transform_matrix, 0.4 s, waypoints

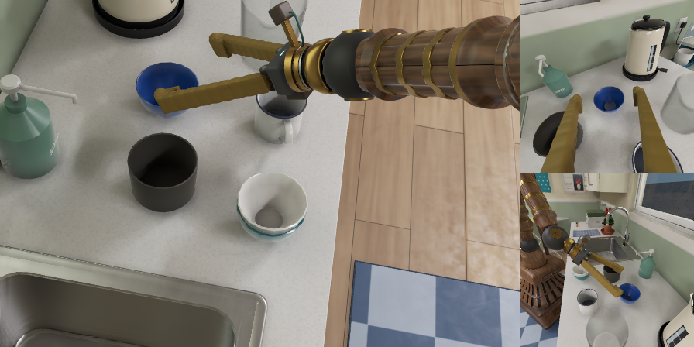R 984 -57 1037, 77 32 -56, 38 -92 1, 133. Camera 313 393 1886, 43 -40 -81, -59 -80 9
matrix: 0.516 0.384 0.766 0.984 0.219 -0.923 0.315 -0.057 0.828 0.005 -0.561 1.037; gripper: 0.133

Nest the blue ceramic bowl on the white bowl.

matrix: 0.522 0.392 0.757 1.032 0.222 -0.920 0.324 -0.040 0.824 -0.001 -0.567 0.967
